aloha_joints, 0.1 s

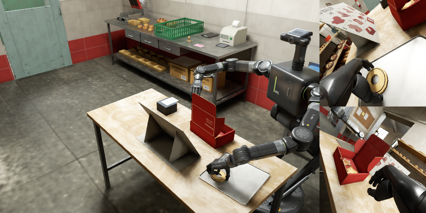R joints 46 73 -43 90 131 -54 -65, 490 -335 973, 22 36 -91, 48 77 42, 10, tips 15 34 124, 21 59 125, 4 59 125, -12 60 121, -27 62 110. L joints 72 34 -72 46 104 -57 -54, 641 259 840, 1 -1 -100, -59 81 -2, 80, tips 15 0 124, 24 -96 125, 6 -95 125, -10 -40 66, -22 -39 60. Torso joints 290. Base. Camera 1229 1161 1879, -25 -83 -50, -95 31 -4
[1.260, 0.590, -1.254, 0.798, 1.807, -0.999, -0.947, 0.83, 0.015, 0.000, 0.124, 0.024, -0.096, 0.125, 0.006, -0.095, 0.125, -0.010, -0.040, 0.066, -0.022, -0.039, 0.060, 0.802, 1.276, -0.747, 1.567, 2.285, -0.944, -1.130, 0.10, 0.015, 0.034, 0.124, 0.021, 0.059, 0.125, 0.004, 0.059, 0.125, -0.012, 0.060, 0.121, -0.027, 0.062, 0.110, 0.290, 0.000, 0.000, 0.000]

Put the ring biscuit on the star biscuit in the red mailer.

[1.260, 0.590, -1.254, 0.798, 1.808, -0.999, -0.946, 0.65, 0.015, -0.018, 0.125, 0.023, -0.090, 0.126, 0.006, -0.090, 0.125, -0.010, -0.040, 0.063, -0.021, -0.040, 0.058, 0.802, 1.276, -0.747, 1.567, 2.285, -0.944, -1.130, 0.10, 0.015, 0.035, 0.124, 0.021, 0.060, 0.125, 0.004, 0.059, 0.125, -0.012, 0.060, 0.121, -0.027, 0.062, 0.110, 0.290, 0.000, 0.000, 0.000]
